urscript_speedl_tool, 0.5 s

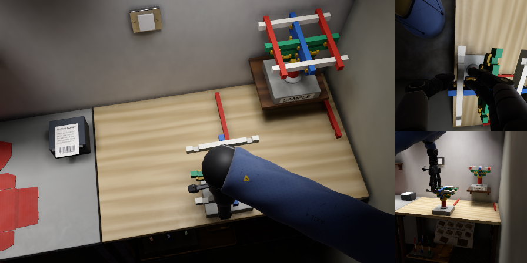R 45 1127 399, -2 99 11, -15 -11 98, 27, tips 0 -26 177, 15 23 179, -15 23 178. Base. Camera 1343, -1 88 47, 100 1 0

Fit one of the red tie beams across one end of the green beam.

speedl(in_tool([-0.006, 0.021, -0.044, -0.01, 0.00, -0.09]), a=5)
rq_move(209)
set_thumb([0.000, 0.000, 0.000])
set_index([0.000, 0.000, 0.000])
set_middle([0.000, 0.000, 0.000])
set_base([0.000, 0.000, 0.000])
